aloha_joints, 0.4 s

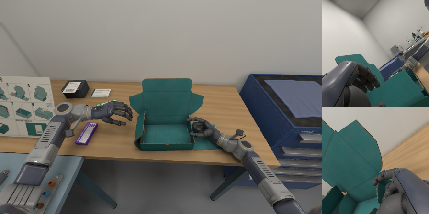R joints 78 37 -92 76 137 -51 -21, 498 -144 59, -3 100 -7, 100 3 6, 46, tips 36 7 123, 26 92 125, 6 44 73, -10 41 65, -21 39 59. L joints 55 49 -61 71 126 -85 -82, 487 149 135, 5 -74 -67, -5 67 -74, 31, tips 15 -26 124, 21 -70 125, 4 -73 125, -12 -75 122, -27 -77 109. Torso joints 581. Base. Camera 113 0 586, 71 0 -70, -1 -100 0
[0.967, 0.847, -1.070, 1.246, 2.195, -1.483, -1.432, 0.32, 0.015, -0.026, 0.124, 0.021, -0.070, 0.125, 0.004, -0.073, 0.125, -0.012, -0.075, 0.122, -0.027, -0.077, 0.109, 1.370, 0.645, -1.612, 1.321, 2.399, -0.888, -0.363, 0.48, 0.036, 0.007, 0.123, 0.026, 0.092, 0.125, 0.006, 0.044, 0.073, -0.010, 0.041, 0.065, -0.021, 0.039, 0.059, 0.581, 0.000, 0.000, 0.000]

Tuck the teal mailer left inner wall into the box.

[0.893, 0.773, -1.084, 1.152, 2.209, -1.477, -1.565, 0.41, 0.015, -0.019, 0.125, 0.021, -0.074, 0.126, 0.004, -0.074, 0.125, -0.012, -0.074, 0.122, -0.027, -0.077, 0.109, 1.362, 0.642, -1.616, 1.299, 2.392, -0.891, -0.368, 0.53, 0.027, 0.002, 0.124, 0.021, 0.092, 0.125, 0.007, 0.044, 0.073, -0.010, 0.041, 0.064, -0.021, 0.039, 0.059, 0.581, 0.000, 0.000, 0.000]
